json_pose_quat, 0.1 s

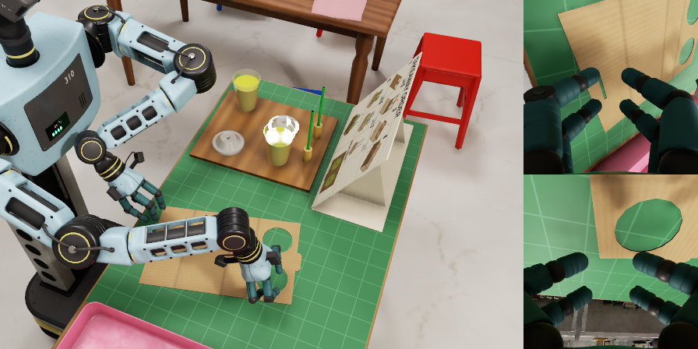R 681 -107 53, 38 9 -92, -25 97 0, 35, tips 19 -26 110, 19 25 110, -19 25 110, -19 -25 110. L 338 -45 72, 61 0 -80, 80 0 61, 20, tips 19 18 131, 19 -18 131, -19 -17 131, -19 18 131. Base. Camera 853 -655 1125, -23 60 -77, 93 38 2
{"right": {"position": [0.681, -0.107, 0.053], "rotation": [0.199, -0.121, 0.972, 0.023], "gripper": 0.035, "thumb": [0.019, -0.026, 0.110], "index": [0.019, 0.025, 0.110], "middle": [-0.019, 0.025, 0.110], "ring": [-0.019, -0.025, 0.110]}, "left": {"position": [0.338, -0.045, 0.072], "rotation": [0.226, 0.670, 0.670, 0.226], "gripper": 0.020, "thumb": [0.019, 0.018, 0.131], "index": [0.019, -0.018, 0.131], "middle": [-0.019, -0.017, 0.131], "ring": [-0.019, 0.018, 0.131]}, "base": [0.000, 0.000, 0.000]}

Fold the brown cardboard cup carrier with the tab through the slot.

{"right": {"position": [0.681, -0.107, 0.039], "thumb": [0.019, -0.026, 0.109], "index": [0.019, 0.026, 0.110], "middle": [-0.019, 0.026, 0.110], "ring": [-0.019, -0.026, 0.110]}, "left": {"position": [0.339, -0.045, 0.066], "gripper": 0.010, "thumb": [0.019, 0.013, 0.131], "index": [0.019, -0.013, 0.131], "middle": [-0.019, -0.012, 0.131], "ring": [-0.019, 0.012, 0.131]}}
